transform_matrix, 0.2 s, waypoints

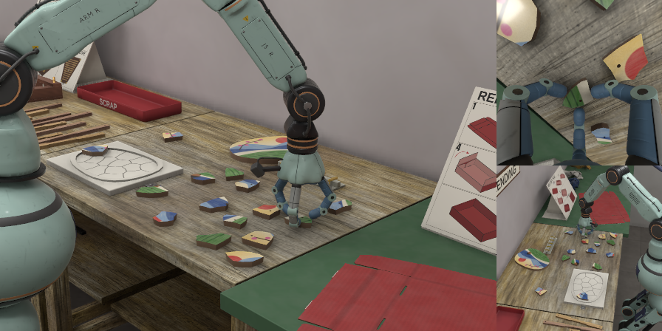R 449 -276 9, 0 0 -100, 83 55 0, 39, tips 0 -29 132, 24 14 131, -23 13 132. Base. Camera -548 -1307 660, 60 72 -35, 77 -64 1
matrix: -0.552 0.834 -0.003 0.449 0.834 0.552 0.000 -0.276 0.001 -0.002 -1.000 0.009; gripper: 0.039; thumb: 0.000 -0.029 0.132; index: 0.024 0.014 0.131; middle: -0.023 0.013 0.132
base: 0.000 0.000 0.000

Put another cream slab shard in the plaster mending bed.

matrix: -0.552 0.834 -0.002 0.449 0.834 0.552 0.000 -0.276 0.001 -0.002 -1.000 0.007; gripper: 0.040; thumb: 0.000 -0.028 0.132; index: 0.025 0.015 0.132; middle: -0.025 0.014 0.133
